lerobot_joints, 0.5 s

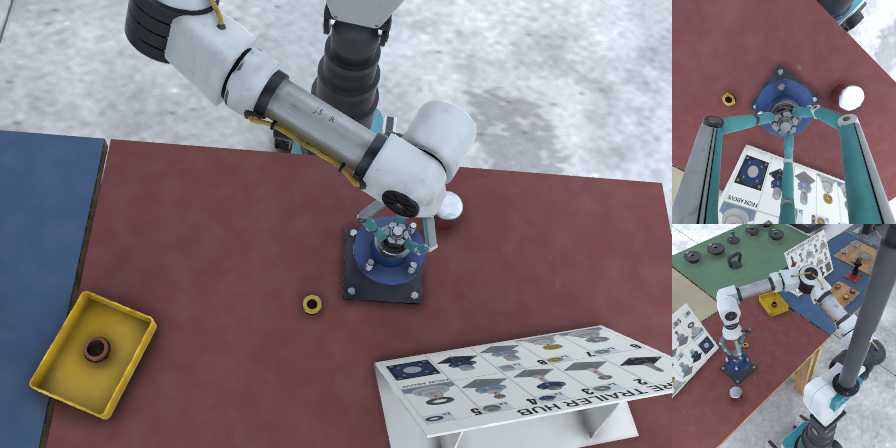R joints 115 5 -103 81 -69 82 146, 494 142 148, 0 0 -100, -28 96 0, 34, tips 0 -22 198, 25 7 200, -14 17 198. Torso joints 285. Base. Camera 942 42 1116, -42 0 -91, -19 98 9
{"j1.pos": 115.0, "j2.pos": 5.2, "j3.pos": -103.4, "j4.pos": 80.7, "j5.pos": -68.7, "j6.pos": 82.4, "j7.pos": 145.8, "grip.pos": 19, "thumb_x.pos": 0.0, "thumb_y.pos": -22.5, "thumb_z.pos": 197.6, "index_x.pos": 24.9, "index_y.pos": 7.1, "index_z.pos": 199.6, "middle_x.pos": -13.8, "middle_y.pos": 17.0, "middle_z.pos": 198.5, "t1.pos": 284.8, "forward.pos": 0.0, "left.pos": 0.0, "turn_left.pos": 0.0}

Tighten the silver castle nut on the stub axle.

{"j1.pos": 114.8, "j2.pos": 5.3, "j3.pos": -103.1, "j4.pos": 81.0, "j5.pos": -68.9, "j6.pos": 82.6, "j7.pos": 143.1, "grip.pos": 30, "thumb_x.pos": 0.0, "thumb_y.pos": -31.9, "thumb_z.pos": 198.8, "index_x.pos": 29.3, "index_y.pos": 14.1, "index_z.pos": 199.0, "middle_x.pos": -29.0, "middle_y.pos": 18.9, "middle_z.pos": 199.1, "t1.pos": 284.8, "forward.pos": -0.1, "left.pos": -0.1, "turn_left.pos": 0.0}
